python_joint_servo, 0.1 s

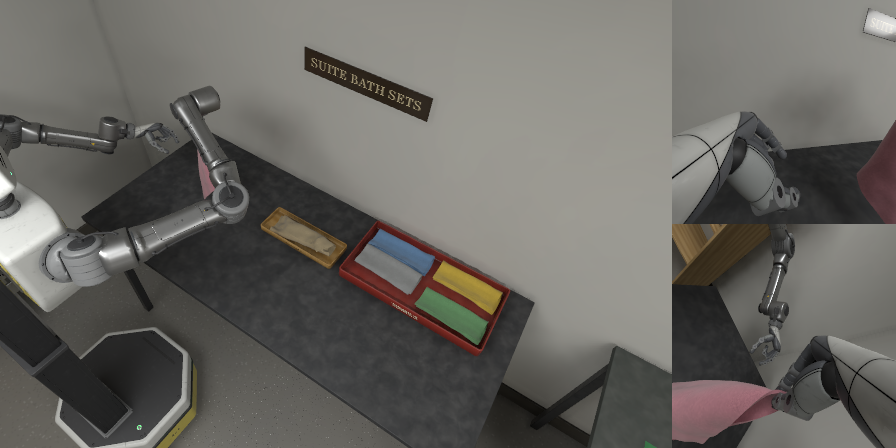R joints 80 41 -47 97 91 -67 -41, 698 13 430, 46 13 -88, -23 97 2, 0, tips 17 41 135, 19 54 135, 7 49 67, -11 47 60. L joints 44 68 -68 94 -2 -1 125, 714 253 196, 20 -69 -70, -97 -3 -25, 27, tips 14 -20 134, 17 -81 135, 7 -47 80, -11 -43 71. Torso joints 782. Base. Camera -105 -1062 1433, 55 33 -77, 57 -82 6
right.servo_j([1.393, 0.712, -0.817, 1.699, 1.584, -1.169, -0.715])
right.gripper.move(0.000)
right.move_thumb(0.017, 0.041, 0.135)
right.move_index(0.019, 0.054, 0.135)
right.move_middle(0.007, 0.049, 0.067)
right.move_ring(-0.011, 0.047, 0.060)
left.servo_j([0.772, 1.188, -1.188, 1.638, -0.041, -0.011, 2.190])
left.gripper.move(0.027)
left.move_thumb(0.014, -0.020, 0.134)
left.move_index(0.017, -0.081, 0.135)
left.move_middle(0.007, -0.047, 0.080)
left.move_ring(-0.011, -0.043, 0.071)
torso.move(0.782)
base.move(0.000, 0.000, 0.000)

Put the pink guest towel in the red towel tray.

right.servo_j([1.390, 0.697, -0.774, 1.634, 1.718, -1.230, -0.924])
right.move_thumb(0.020, 0.065, 0.125)
right.move_index(0.022, 0.031, 0.124)
right.move_middle(0.007, 0.048, 0.068)
left.servo_j([0.808, 1.165, -1.213, 1.621, 0.005, 0.023, 2.217])
left.gripper.move(0.028)
left.move_thumb(0.013, -0.020, 0.134)
